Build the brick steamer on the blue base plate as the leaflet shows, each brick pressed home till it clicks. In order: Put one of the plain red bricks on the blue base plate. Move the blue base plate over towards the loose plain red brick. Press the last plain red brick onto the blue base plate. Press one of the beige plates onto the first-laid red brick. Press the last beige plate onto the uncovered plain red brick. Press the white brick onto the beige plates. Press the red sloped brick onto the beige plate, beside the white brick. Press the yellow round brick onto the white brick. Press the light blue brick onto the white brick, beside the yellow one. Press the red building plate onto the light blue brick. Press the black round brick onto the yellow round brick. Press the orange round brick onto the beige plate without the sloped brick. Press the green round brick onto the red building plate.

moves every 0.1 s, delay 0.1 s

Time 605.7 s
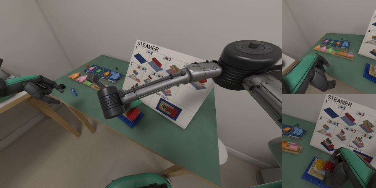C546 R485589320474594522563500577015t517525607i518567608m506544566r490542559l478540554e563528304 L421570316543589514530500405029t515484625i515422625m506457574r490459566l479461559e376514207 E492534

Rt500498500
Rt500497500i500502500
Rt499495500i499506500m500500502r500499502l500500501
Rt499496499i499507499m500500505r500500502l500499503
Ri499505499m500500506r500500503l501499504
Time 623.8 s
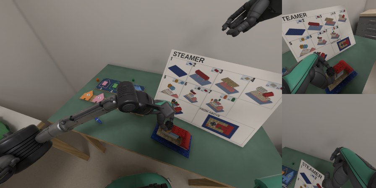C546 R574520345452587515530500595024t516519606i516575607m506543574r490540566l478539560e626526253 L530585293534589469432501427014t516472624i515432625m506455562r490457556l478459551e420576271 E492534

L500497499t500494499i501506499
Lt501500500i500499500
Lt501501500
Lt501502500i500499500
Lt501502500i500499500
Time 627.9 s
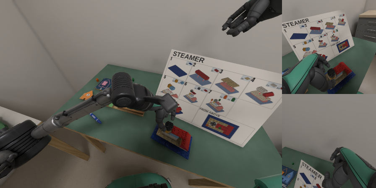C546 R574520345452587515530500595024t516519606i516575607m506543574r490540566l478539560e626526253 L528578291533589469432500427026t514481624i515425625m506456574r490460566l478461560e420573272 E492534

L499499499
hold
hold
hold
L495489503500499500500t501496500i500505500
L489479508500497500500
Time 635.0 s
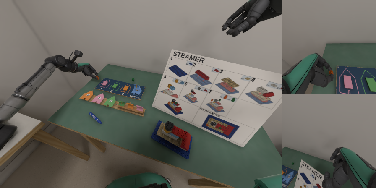C546 R574520345452587515530500595024t516519606i516575607m506543574r490540566l478539560e626526253 L431594381548588506514500401002t515465624i517440625m506456565r490459557l478459552e405562270 E492534

L537478467499503501500m500499498r500499499l500499499
L541481465499504501500
L542482465498504501500
L542483465498504501500r499499499e493498494
L542483465498505501500
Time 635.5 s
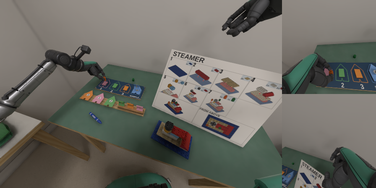C546 R574520345452587515530500595024t516519606i516575607m506543574r490540566l478539560e626526253 L451583363546589503509498400002t515465624i517440625m506455562r490458556l478458551e398564262 E492534

L542483466498506501500
L543484466498507500500
L544485466498508500500
L544487466498509500500
L543489466499509500500
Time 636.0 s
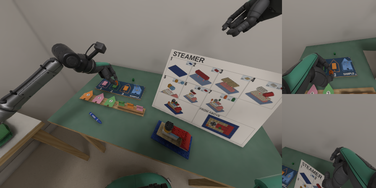C546 R574520345452587515530500595024t516519606i516575607m506543574r490540566l478539560e626526253 L473575344544590495497496400002t515465624i517440625m506455562r490457556l478458551e398564262 E492534

L542493464499508500500t503485495i501515495
L541497462499507500500
L539501461500507499500e508505504
L538505459500506498500
L536508458500505498500
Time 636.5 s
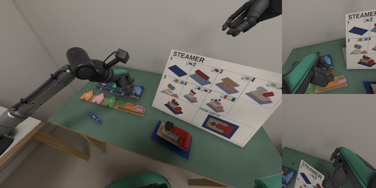C546 R574520345452587515530500595024t516519606i516575607m506543574r490540566l478539560e626526253 L495573324543590489484496401002t516465624i516440625m506455562r490457556l478458551e402566266 E492534

L535511457501504498500
L533514457501504498500
L532516457501504498500
L530518458501503498500
L526520463501503498500e511515495
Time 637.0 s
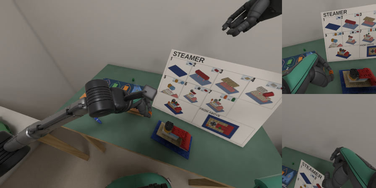C546 R574520345452587515530500595024t516519606i516575607m506543574r490540566l478539560e626526253 L513580301545588488477498403002t516465624i516440625m506455562r490457556l478458551e409574265 E492534

L521521471501502498500
L512520483
L505517492500501500500
L501510498
hold
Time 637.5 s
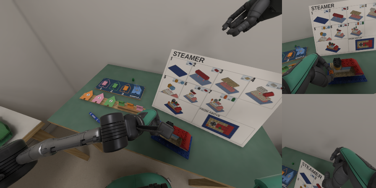C546 R574520345452587515530500595024t516519606i516575607m506543574r490540566l478539560e626526253 L521590290547588487474500403002t516465624i516440625m506455562r490457556l478458551e412581261 E492534

hold
hold
L502502500
L504504501
L503505501
L501505500t501485495
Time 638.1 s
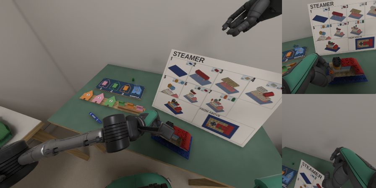C546 R574520345452587515530500595024t516519606i516575607m506543574r490540566l478539560e626526253 L522592290547588487474500403002t516465624i516440625m506455562r490457556l478458551e413581261 E492534

L501503499
hold
L500502501
hold
L498501501
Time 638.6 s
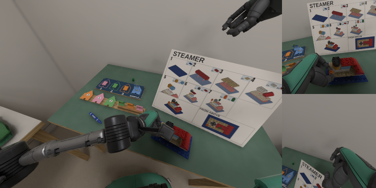C546 R574520345452587515530500595024t516519606i516575607m506543574r490540566l478539560e626526253 L522593291547588487474500403002t516465624i516440625m506455562r490457556l478458551e413582261 E492534

L498500499
L499500498
L500500498
L501500499
L501500500
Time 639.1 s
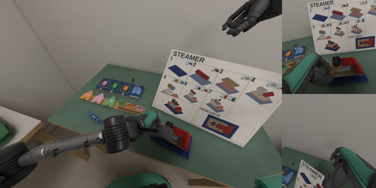C546 R574520345452587515530500595024t516519606i516575607m506543574r490540566l478539560e626526253 L522593290547588487474500403002t516465624i516440625m506455562r490457556l478458551e413582260 E492534

hold
hold
L500502500
L500504500t501486496i503516494
L500505499
L501505499
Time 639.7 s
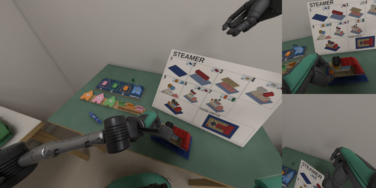C546 R574520345452587515530500595024t516519606i516575607m506543574r490540566l478539560e626526253 L522594290547587487474500403002t516465624i516440625m506455562r490457556l478458551e413582260 E492534

L501505500
L500506501
hold
L499505500
L499505499
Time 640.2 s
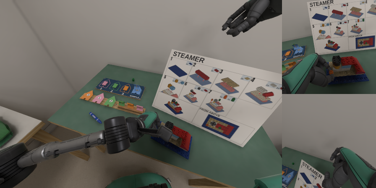C546 R574520345452587515530500595024t516519606i516575607m506543574r490540566l478539560e626526253 L522594291547587488474500403003t516466624i516441625m506455562r490457556l478458551e413582260 E492534

L500505499
hold
hold
L501503500t499485495i502514495
L501501500
L500500500
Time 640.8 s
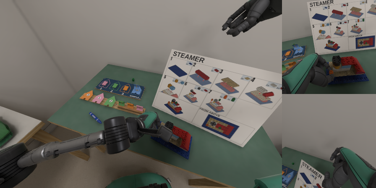C546 R574520345452587515530500595024t516519606i516575607m506543574r490540566l478539560e626526253 L522594290547587488474500403003t516466624i517441625m506455562r490457556l478458551e413582260 E492534

L500499500500500500500t500489496i501511496
L500499500t500496499i500504499
Lt500501500i500499500
hold
Lt500502500i500498500
Li500498500
Lt501505500i500495500m500500502r500501501l500501501
Lt500504500i499496500r501503503l501503503
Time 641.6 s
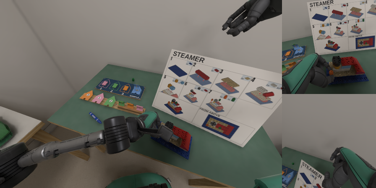C546 R574520345452587515530500595024t516519606i516575607m506543574r490540566l478539560e626526253 L522594290547587487474500403007t515469624i516438625m506455562r490457556l478458551e413582260 E492534

Li499497500m500502507r500502506l501503504
Lm500502508r500501504l501501505
Lm500501507r500500503l500500504
Li500499500m500499504r500500502
Lm500500502r500500502l500500502
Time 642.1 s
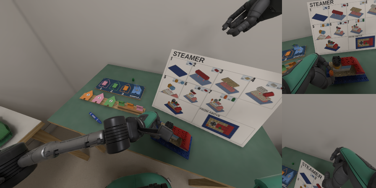C546 R574520345452587515530500595024t516519606i516575607m506543574r490540566l478539560e626526253 L522594290547587487474500403012t516473624i515434625m507457571r490460561l478461556e413582260 E492534

Lm500500502r500500502
Lr500500502l501500502
L500498500t499503500i499497500r500500502
L499488502r500500502
L498478507i500498500e502490512
L496473522498501500500e501484517
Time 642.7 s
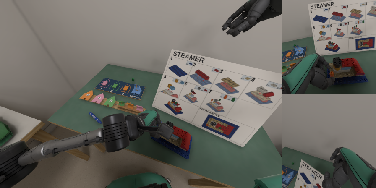C546 R574520345452587515530500595024t516519606i516575607m506543574r490540566l478539560e626526253 L521590291547587487474500403016t515475624i515430625m507457574r490460566l479461559e413582260 E492534

L492473537497501500500t500501500
L489477545497500499500
L486482548497499500500
L483484549498497500500
L481486548500495501500
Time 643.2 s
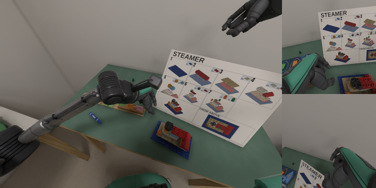C546 R574520345452587515530500595024t516519606i516575607m506543574r490540566l478539560e626526253 L516579312547587483474495404017t515476624i515430625m507457574r490460566l479461559e414573269 E492534

L479488547501493501500
L477490547501491502500e499485509
L475492546501489502500
L473493545502489503500
L473496545502488503500
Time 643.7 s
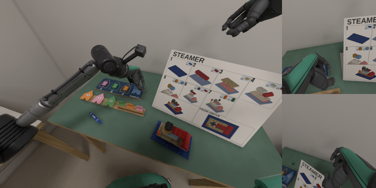C546 R574520345452587515530500595024t516519606i516575607m506543574r490540566l478539560e626526253 L504573337547588490489495401018t515476624i515430625m507457574r490460566l479461559e414566274 E492534

L473498545502487503500
L475502545502487502500
L476507545503487501500
L479513545503487500500e508495507
L481519545502488500500
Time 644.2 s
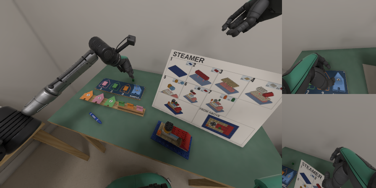C546 R574520345452587515530500595024t516519606i516575607m506543574r490540566l478539560e626526253 L490574362544590504512498401018t515476624i515430625m507457574r490460566l479461559e416562277 E492534

L485526542502489498500
L489531538502490497500
L492530528502492497500
L496524518502495498500
L498515509
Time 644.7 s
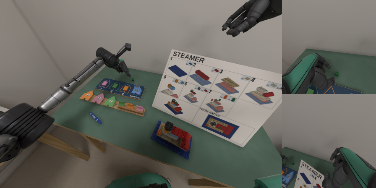C546 R574520345452587515530500595024t516519606i516575607m506543574r490540566l478539560e626526253 L484588382546588513528499404018t515476624i515430625m507457574r490460566l479461559e424562280 E492534

L500506502501499500500
hold
hold
L509508503
L517516506
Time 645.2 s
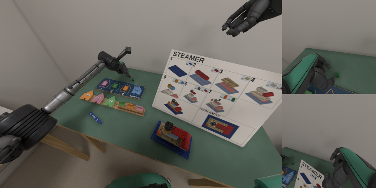C546 R574520345452587515530500595024t516519606i516575607m506543574r490540566l478539560e626526253 L484591384546587515530500405018t515476624i515430625m507457574r490460566l479461559e425564280 E492534

L517520505
L511519503
L505516501500499500500
L501511500
L500506500
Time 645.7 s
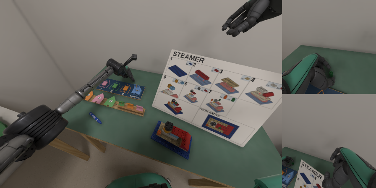C546 R574520345452587515530500595024t516519606i516575607m506543574r490540566l478539560e626526253 L490600386546587514530500405018t515476624i515430625m507457574r490460566l479461559e432566281 E492534

hold
hold
Lt500497500i499503500
Lt500495500i499505500
Lt500495500i500505500
Lt500495500i501506500
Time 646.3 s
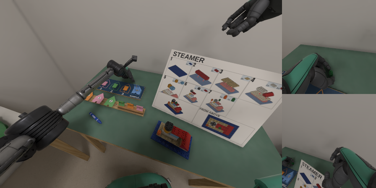C546 R574520345452587515530500595024t516519606i516575607m506543574r490540566l478539560e626526253 L490601386546587515530500405013t515473624i515433626m507457574r490460566l479461559e433566281 E492534

Lt500496500i501506500
Lt500496500i500505500
Lt500496500i500505500
Lt500495500i501506500
Lt501496499i501505499
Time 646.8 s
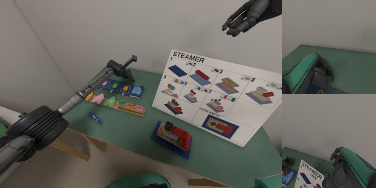C546 R574520345452587515530500595024t516519606i516575607m506543574r490540566l478539560e626526253 L490601386546587515530500405004t515468625i515440626m507457574r490460566l479461559e433566281 E492534

Lt501491497i502510496m500499498r500499498l500500498
Lt501485494i502515493m500500497r500500497
Lt501484494m500500497r500500497l501500497
Lt501483495i502515495m500500497r500500497
Lm500500497r500500497l501499498
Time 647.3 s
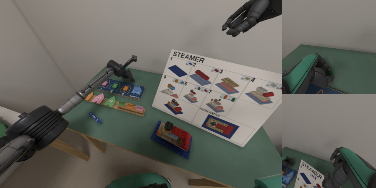C546 R574520345452587515530500595024t516519606i516575607m506543574r490540566l478539560e626526253 L490601386546587515530500405002t515467624i516442625m507457571r490460563l479461557e433566281 E492534

Lt502484495m500500497r500500497l500500498
Li503516494m500500497r500500497l500500498
hold
L500498500m500500497r500499497l500499498
L500492500
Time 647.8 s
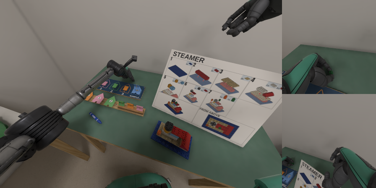C546 R574520345452587515530500595024t516519606i516575607m506543574r490540566l478539560e626526253 L490601386546587515530500405002t515466624i516441626m507456567r490460559l479460554e433566281 E492534

L501484499m500500497l500499498
L501471497500501500500e493489504
L503460494500503501500m500499498r499499499l500499499e491485505
L507454485501507501500e488487503
L512455474501511501500
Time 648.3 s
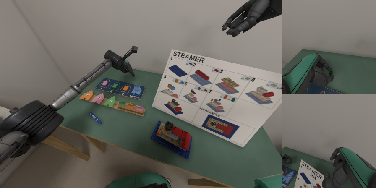C546 R574520345452587515530500595024t516519606i516575607m506543574r490540566l478539560e626526253 L491587384546588514528500404003t515466624i516441626m507456563r490459557l478459552e430562282 E492534

L517462465501514502500r500498499
L520469459500516502500
L522475455500517502500
L523479453500518501500
L524484452499517500500e491500496
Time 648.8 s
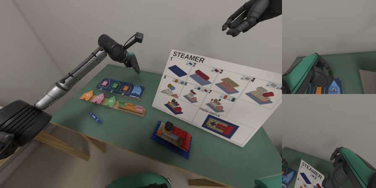C546 R574520345452587515530500595024t516519606i516575607m506543574r490540566l478539560e626526253 L501570363545589503501503400003t515466624i516441626m507455563r490457556l478458551e423560281 E492534

L524488451498515500500e493500497
L525494451497513499500
L525501450496512498500
L525505450495512498500
L525506450496513499500
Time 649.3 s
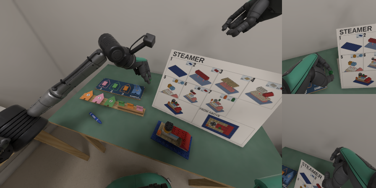C546 R574520345452587515530500595024t516519606i516575607m506543574r490540566l478539560e626526253 L514567336545588489476500403003t515466624i516441626m507455563r490457556l478458551e420563279 E492534

L525507450497514499500
L525507450499515499500e503508497
L526507450500516499500
L525507451500516499500
L525507451500517499500
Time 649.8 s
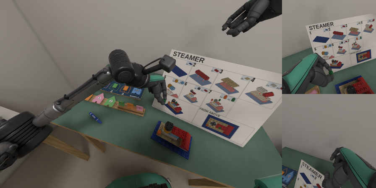C546 R574520345452587515530500595024t516519606i516575607m506543574r490540566l478539560e626526253 L527570309542587475452498413003t515466624i516441626m507455563r490457556l478458551e422568277 E492534

L524508452501517499500
L522511457501515499500
L517514465501512499500
L510515479500507500500
L504515491500503500500
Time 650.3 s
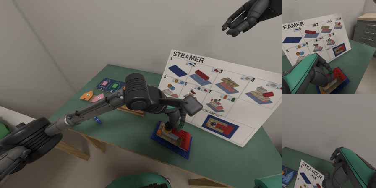C546 R574520345452587515530500595024t516519606i516575607m506543574r490540566l478539560e626526253 L538577287535588466430500428003t515466624i516441626m507455563r490457556l478458551e427573275 E492534

L501510498t503484495
hold
hold
hold
L500501501
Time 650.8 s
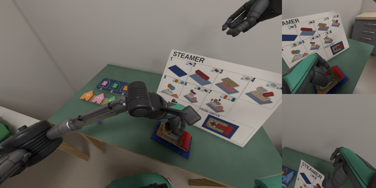C546 R574520345452587515530500595024t516519606i516575607m506543574r490540566l478539560e626526253 L538580286534588466429500429003t516467624i516442626m507455563r490457556l478458551e427575274 E492534

L500502501
L500504501
L500504500
hold
L501501499
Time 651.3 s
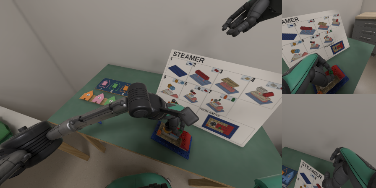C546 R574520345452587515530500595024t516519606i516575607m506543574r490540566l478539560e626526253 L538582286534588466430500429003t516467624i516442626m507455563r490457556l478458551e427575273 E492534

L501500500
L500500501
L499500502
L498500501
L498500499
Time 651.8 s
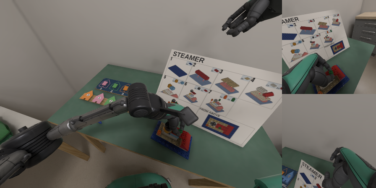C546 R574520345452587515530500595024t516519606i516575607m506543574r490540566l478539560e626526253 L538582286534588466430500429003t516467624i516442626m507455563r490457556l478458551e427576273 E492534

L499500497
L501500498
L501500500
hold
hold
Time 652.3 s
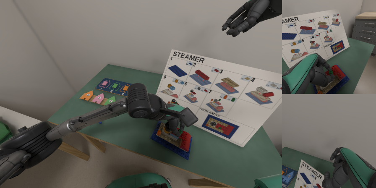C546 R574520345452587515530500595024t516519606i516575607m506543574r490540566l478539560e626526253 L538582286534588466430500429003t516467624i516442626m507455563r490457556l478458551e427576273 E492534

hold
L501501500
L501503499
L501504499
L500505499
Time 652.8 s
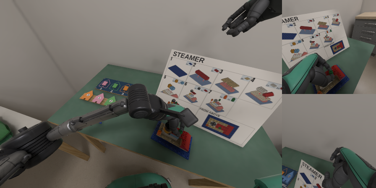C546 R574520345452587515530500595024t516519606i516575607m506543574r490540566l478539560e626526253 L538582286535588466430500429003t517467624i516442626m507455563r490457556l478458551e427576273 E492534

L500505500
L500504501
L500504501
L499504500
L499504499t500484495
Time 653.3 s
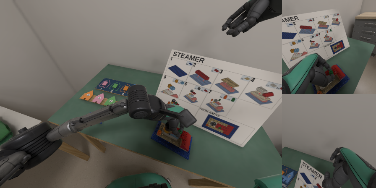C546 R574520345452587515530500595024t516519606i516575607m506543574r490540566l478539560e626526253 L538583286535587466429501429003t517467624i516442625m507455563r490457556l478458551e427576273 E492534

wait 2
L500503499
L501502500
L501500500
L500499499
L500497499t500488496i501511496
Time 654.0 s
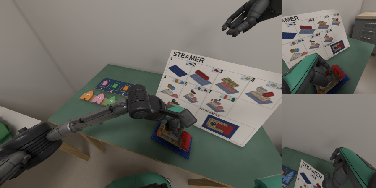C546 R574520345452587515530500595024t516519606i516575607m506543574r490540566l478539560e626526253 L538583286534588466430500429003t516467625i516442625m507455563r490457556l478458551e427576273 E492534

Lt500496499i500504499
L500498500t500501500i501500500
Lt501501500i501499500
Lt501502500i500499500
Lt501502500i500498500
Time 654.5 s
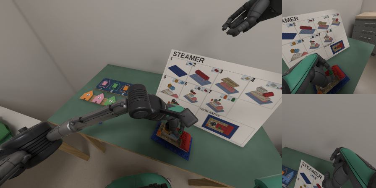C546 R574520345452587515530500595024t516519606i516575607m506543574r490540566l478539560e626526253 L538582286534588466430500429006t516469625i517440626m507455563r490457556l478458551e427576273 E492534

Lt500505500i499494500m500500502r500501501l500501501
Lt499504500r500501502l500500503
Lt499502500m500501507r500502506l501502505
Lm500501504r500501504l500501503
Lm499501507r500503504l501502504
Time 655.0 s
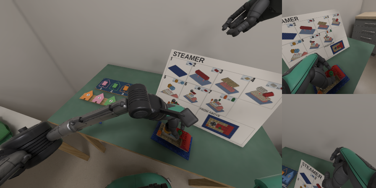C546 R574520345452587515530500595024t516519606i516575607m506543574r490540566l478539560e626526253 L538582286534588466430500429013t516473625i516434626m507456567r490459560l478460555e427576273 E492534

Lm499500505r500502504
Lt499500500m500500505l501501503
hold
Lr500499501
Lr500499501
Lr500499501
L500498500t500501500i499498500
